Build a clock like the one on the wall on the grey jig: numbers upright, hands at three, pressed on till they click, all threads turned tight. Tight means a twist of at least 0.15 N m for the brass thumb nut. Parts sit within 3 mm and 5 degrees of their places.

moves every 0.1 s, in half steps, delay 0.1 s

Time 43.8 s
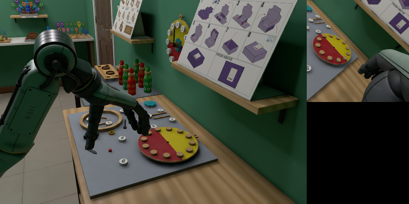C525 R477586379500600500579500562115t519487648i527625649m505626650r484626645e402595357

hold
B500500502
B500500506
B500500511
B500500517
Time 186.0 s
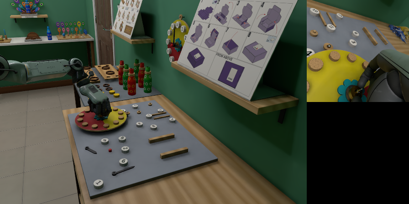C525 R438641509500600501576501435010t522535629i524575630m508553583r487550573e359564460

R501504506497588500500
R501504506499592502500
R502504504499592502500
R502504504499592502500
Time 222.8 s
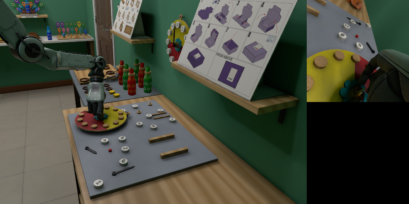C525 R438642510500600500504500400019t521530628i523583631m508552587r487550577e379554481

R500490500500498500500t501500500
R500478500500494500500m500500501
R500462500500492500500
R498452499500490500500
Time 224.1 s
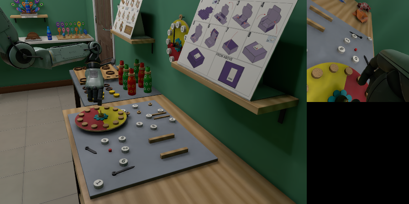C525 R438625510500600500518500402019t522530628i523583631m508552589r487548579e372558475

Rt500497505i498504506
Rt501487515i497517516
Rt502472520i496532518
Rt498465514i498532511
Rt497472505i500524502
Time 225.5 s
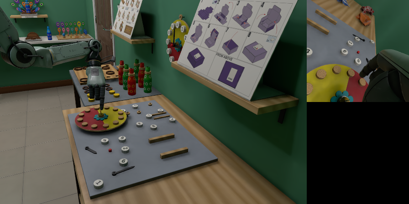C525 R440622512500600500524500403076t519490648i520616650m508552589r487548579e373558476

R543444546500464500500t500511500i500489500
R548440550500460500500t500511500i500489500
R550436554500458500500t500511500i500489500
R548436552500458497500t500511500i500490500
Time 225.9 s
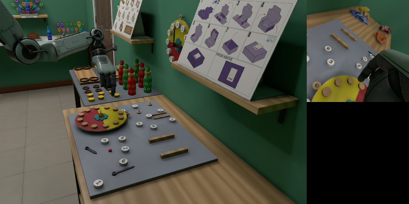C525 R450609523499600500550500413055t519503649i520603650m508552589r487548579e376555480

R544440547500462497500t500511500i500489500
R538450539500468500500t500510500i500489500
R528464529501476498500t500510500i500490500
R518476519501484498500t500510500i500495500
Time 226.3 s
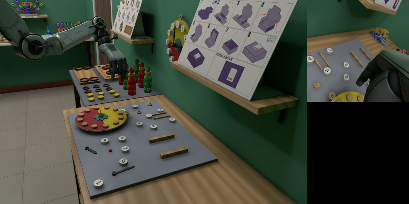C525 R460597533500600500572500431034t519518649i520588650m508552589r487548579e380552486

R508488509t500510500i500496500
Rt501506499i501491498m500500499r500500499
Rt500499500i499499500m500500501r500500501
Rt500499500i499501500
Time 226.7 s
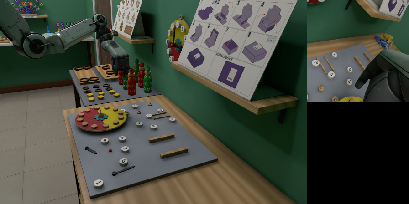C525 R461595534500600500575500433021t520527648i521582649m508552589r487548579e381551486

R500502500t500504500i500498500m500501500r500501500
R500506500t500501500i500501500m500501500e500506500
R500518500t500503500i500497500e500518500
R500530500t499500500i500502500e500532500
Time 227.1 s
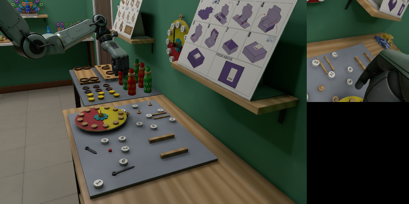C525 R461596534500600500574500433022t520527649i520583650m508553589r487549579e381552486

R500542500t500501500r500499501e500540500
R500550500i500502500e498542499
R500548500e498542499
R500544500e498542499
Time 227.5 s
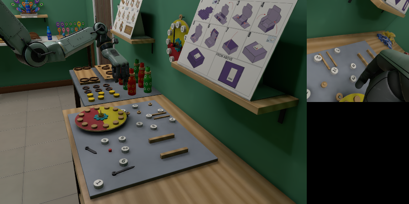C525 R461606534500600500574500433022t519528649i520584650m508553589r487548580e380560486

R500542500e500542500
R500542500e500542500
R500540500e500542500
R500540500e500542500
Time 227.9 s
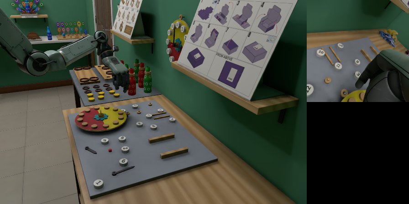C525 R461617534500600500574500433022t520528649i520584650m508553589r487548580e380571486

R500540500e500542500
R500540500e500542500
R500540500e500542500
R500542500e500542500
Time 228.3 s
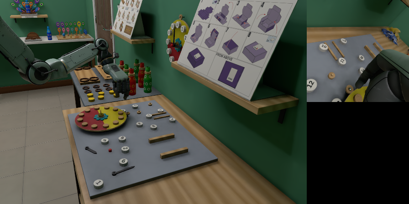C525 R461625534500600500574500433022t520528649i520584650m508553589r487548580e380578486

R500542500e500542500
R500538500e500542500
R500530500e502542501
R500518500e502530501
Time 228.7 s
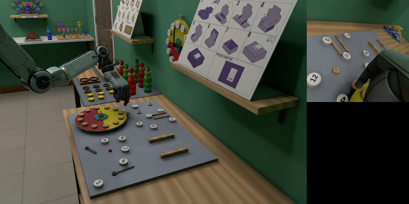C525 R461634534500600500574500433022t520528649i520584650m508553589r487548580e380590486

hold
hold
hold
hold
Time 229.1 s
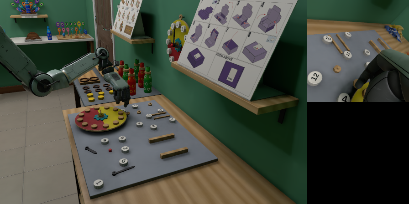C525 R461635534501600500574500433022t520528649i520584650m508553589r487548580e381591486

R502512504t500499500i499501500
R505522506500498500500t500498500i499502500
R505534506
R504542505t500502500i500499500
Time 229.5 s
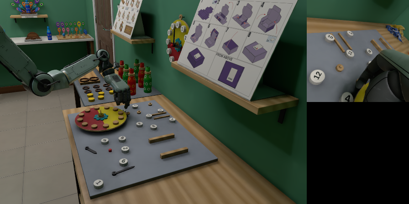C525 R462639535500600500575500434024t519526649i520586650m508553589r487548580e381591487

R500536503t500505500i500496500
R500524500
R500512500t500504500i500496500
Rt500504500i501496500
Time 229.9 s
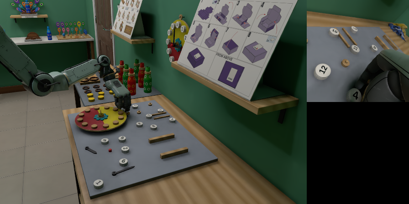C525 R462645535500600500575500434017t520531649i520582650m508553589r487548580e381591486

Ri501496500
Rt500504500i501495500
Rt500502499i500497499r500500499
Rt500507498i500493498m500500497r500500497
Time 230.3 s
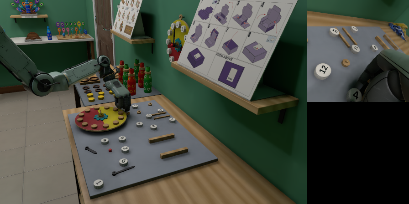C525 R462645536501600500575500434015t520533649i521580650m508553589r487548580e381591486

Rt501512497i501489497m500500496r500500496
hold
R500498500t501512497i501489497m500500496r500500496
R505496504t501512497i502489497m500500496
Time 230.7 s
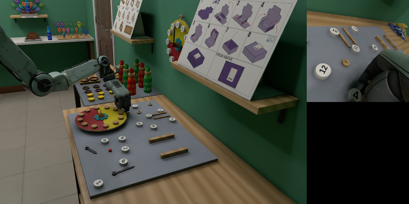C525 R462645535500600500575500434013t520534648i520579650m508553586r487548576e381591486

R508494509r500500497
R507484508m500500496r500501497
R502468504
R500448500m500500496r500501497
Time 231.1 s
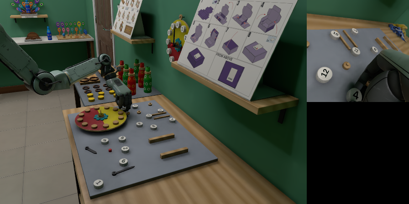C525 R463641537501600500575500434013t520534648i521579650m508553580r487549572e382590488

R498434496502498501500
R487440477500488500500m500500497r500501497
R476456456499476502500
R470468441499468502500m500501498r500501498
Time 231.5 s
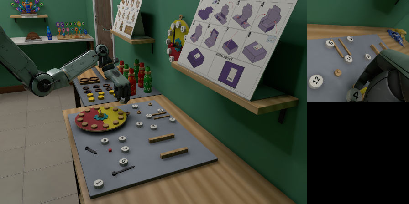C525 R460629532500600500581500441013t520534648i521579650m508553577r487550569e379593483

R466472433500466500500
R462476428500462500500r499502499
R460478424498458499500
R457484419498456499500
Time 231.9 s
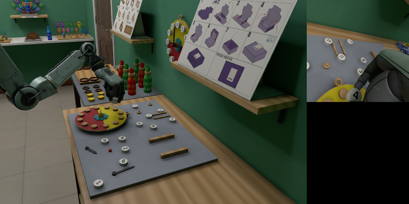C525 R452623517501600501594500467014t520534648i521579650m508554576r486552567e367602467

R454496416499456502500
R455512414499454502500
R455530417500456500500
R458540424500460500500
